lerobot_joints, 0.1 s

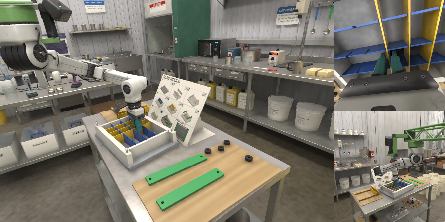R joints -52 71 106 111 -66 -83 -70, 691 -54 63, 0 0 -100, -12 99 0, 18. Torso joints 526. Base. Camera 385 -888 526, 46 79 -39, 85 -53 -7
{"j1.pos": -51.7, "j2.pos": 70.7, "j3.pos": 106.2, "j4.pos": 110.7, "j5.pos": -66.1, "j6.pos": -82.7, "j7.pos": -70.0, "grip.pos": 19, "t1.pos": 526.2, "forward.pos": 0.0, "left.pos": 0.0, "turn_left.pos": 0.0}

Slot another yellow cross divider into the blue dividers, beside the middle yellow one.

{"j1.pos": -51.7, "j2.pos": 71.0, "j3.pos": 105.7, "j4.pos": 111.2, "j5.pos": -66.6, "j6.pos": -83.2, "j7.pos": -70.2, "grip.pos": 19, "t1.pos": 526.4, "forward.pos": 0.0, "left.pos": 0.0, "turn_left.pos": 0.0}
